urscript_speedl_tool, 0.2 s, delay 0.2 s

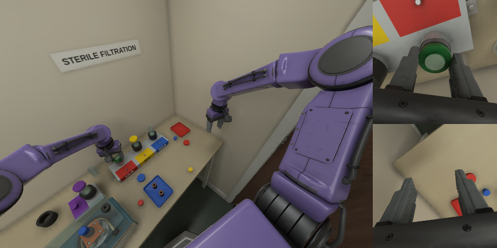R 147 464 464, 0 100 0, -90 0 -43, 56. L -381 605 369, -2 100 7, -94 0 -33, 44. Base. Camera 696, 0 69 73, 100 0 0

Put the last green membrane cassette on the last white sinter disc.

speedl(in_tool([0.000, 0.000, 0.000, 0.00, 0.00, 0.00]), a=5) # right
rq_move(103) # right
speedl(in_tool([0.001, -0.001, 0.000, 0.00, 0.00, 0.00]), a=5) # left
rq_move(148) # left
set_base([0.000, 0.000, 0.00])
